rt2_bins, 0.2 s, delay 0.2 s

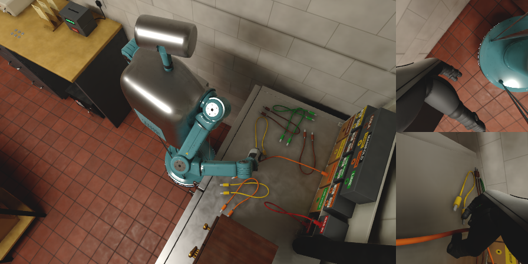R 63 -492 1091, 20 -43 -88, 91 42 0, 19, tips 17 21 106, 18 68 108, 6 43 74. L 93 230 658, -75 -4 -66, -65 -16 75, 96, tips 15 12 123, 21 -106 124, 4 -106 125. Base. Camera -353 -504 2282, 27 28 -92, 64 -77 -5

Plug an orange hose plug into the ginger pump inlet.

0 128 128 128 128 128 128 89 127 116 136 128 134 136 128 128 128 128 128 128 128 128 128 0 128 128 128 128 128 128 128 128 128 128 128 128
